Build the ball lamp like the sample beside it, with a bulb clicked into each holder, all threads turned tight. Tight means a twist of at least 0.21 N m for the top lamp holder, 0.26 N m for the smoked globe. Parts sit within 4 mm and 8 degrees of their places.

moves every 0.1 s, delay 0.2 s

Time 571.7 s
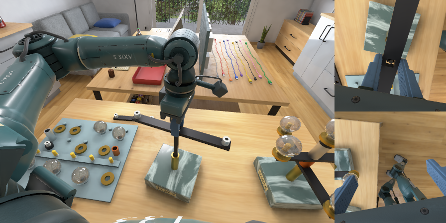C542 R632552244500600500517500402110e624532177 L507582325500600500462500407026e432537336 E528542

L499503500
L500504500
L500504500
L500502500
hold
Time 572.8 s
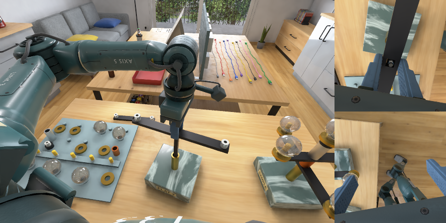C542 R632552244500600500518500402110e624532178 L507586325500600500462500407026e432539336 E528542

L500506500507501515500e532493506
Re500500500 L500505500507501516500e533488504
L500506500506500516500e535484502
L500507500506500516500e535483500
L499507500506500515500e534483498
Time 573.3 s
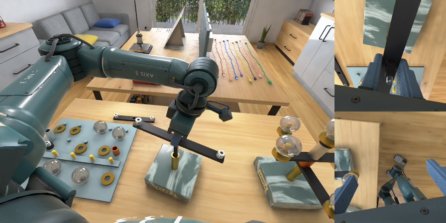C542 R632552244500600500517500402110e624532178 L507593325478597509462500408026e445538338 E528542

L499507500506500515500e535485496
L499506500507500516500e537486494
L499507501506500515500e534489493
L499509501503500509500e521494495
L499512500e511498497
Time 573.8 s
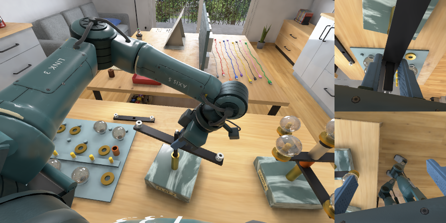C542 R632552244500600500518500402110e624531178 L506596325451585520462500407026e464529336 E528542

L499519500500500499500e507500498
L499524500e508502498
L499524500500500499500e506504499
L499521500
L499513500
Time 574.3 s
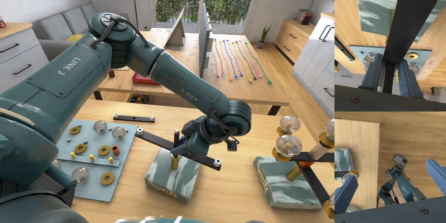C542 R632552244500600500517500402110e624531177 L506605325445581523462500408026e472528335 E528542

hold
hold
L499500500500500500518
hold
hold
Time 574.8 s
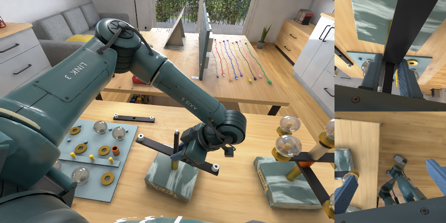C542 R632552244500600500518500402110e624531177 L506611325446581523462500407026e473530334 E528542

L500499500
L501499500
hold
hold
hold
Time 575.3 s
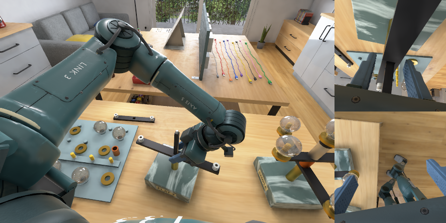C542 R632552244500600500517500402110e624531177 L506611325446581523462500407044e473530335 E528542

hold
hold
L505492498
L511483496
L516476494499498499500
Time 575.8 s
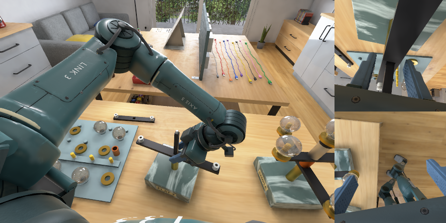C542 R632552244500600500517500402110e624531177 L506610325446581522462500407044e473530334 E528542

L519471493498496496500
L519459494497491490500
L514449497496485485500
L498448506496483482500
L481454515496483481500
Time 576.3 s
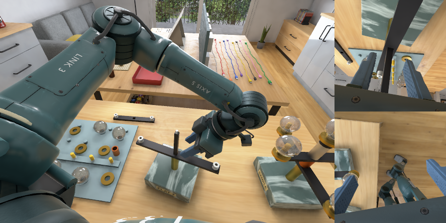C542 R632552244500600500517500402110e624531177 L514596321451585517469500405044e473523333 E528542

L466466521497483481500
L456480524499483481500
L451498522500483481500e411512485
L449513518501482482500
L450527513501482489500
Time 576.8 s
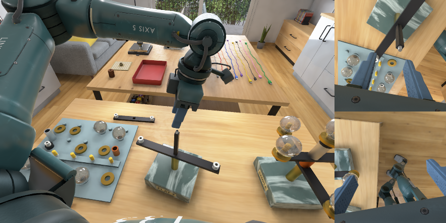C542 R632552244500600500518500402110e624531177 L503574329481598500500500400044e437517334 E528542

L453536509501483495500
L456542507500483499500
L458545507500483500500
L458546508500483501500
L459546509500483501500
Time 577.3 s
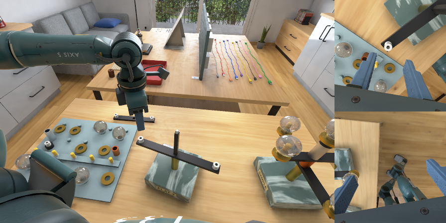C542 R632552244500600500517500402110e624531177 L477589337501600500532500405044e403530320 E528542

L461544511500484500500
L463541512500485500500
L469534511501487500500
L477526509501490501500
L488513505500495501500
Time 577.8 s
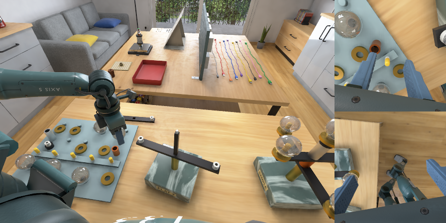C542 R632552244500600500517500402110e624531177 L455614342500600499559499419044e390539308 E528542

L497504502500498500500
hold
hold
L500513501500501500497
L499527502500501500497
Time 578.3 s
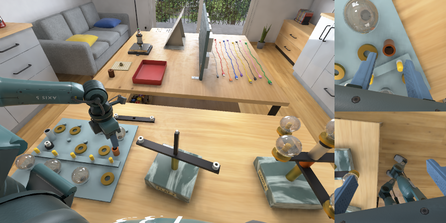C542 R632552244500600500517500402110e624531177 L449621345500600500567500426044e389540307 E528542

L499530501500500500500
L499525500e507501510
L500515499
hold
hold
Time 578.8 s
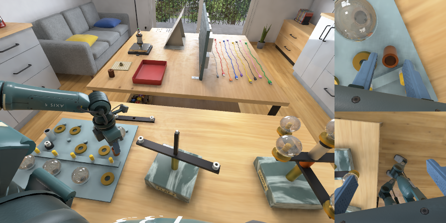C542 R632552244500600500518500402110e624531177 L448632345500600500566500425041e392541310 E528542

hold
L500500500500500500481
hold
hold
hold
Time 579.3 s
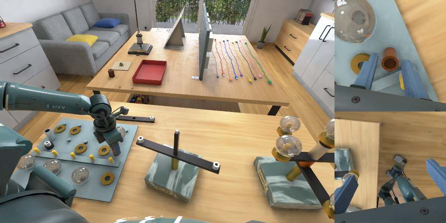C542 R632552244500600500517500402110e624531177 L448634345500600500567500425034e392541311 E528542

L500500500500500500495
hold
L500494500
L500484501
L504472499500499500500
L512460494500497500500
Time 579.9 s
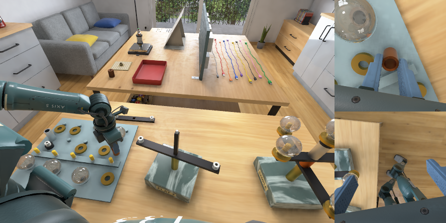C542 R632552244500600500518500402110e624531177 L448632345500600500567500425025e392541311 E528542

L519453490500495500500
L525450487499494500500
L529451485499494501500
L533453484500494501500
L536456484500494500500e519484520
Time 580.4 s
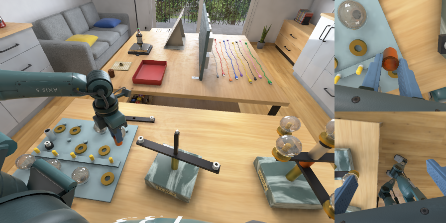C542 R632552244500600500517500402110e624531177 L457608341500600500572500431025e390539308 E528542

L539458484499494500500e524480524
L542461484499494500500e533478527
L545465484500494500500e538476527
L546468484500494500500e542475525
L545470484500494500500e543475521
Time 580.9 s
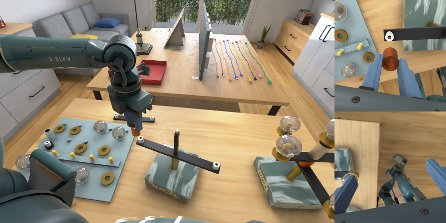C542 R632552244500600500517500402110e624531177 L478585331500600500580500439025e402530320 E528542

L540474486500494500500e539479516
L532479489500496499500e532484510
L520487493499498499500e520489505
L509495497
L502499500500499500500
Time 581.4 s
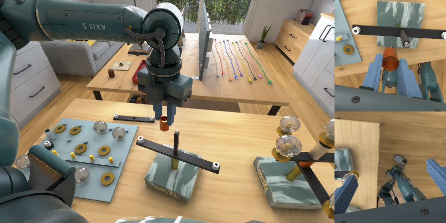C542 R632552244500600500517500402110e624531177 L499571324500600500585500447025e423518330 E528542

hold
hold
L509504502
L518508504
L515513503
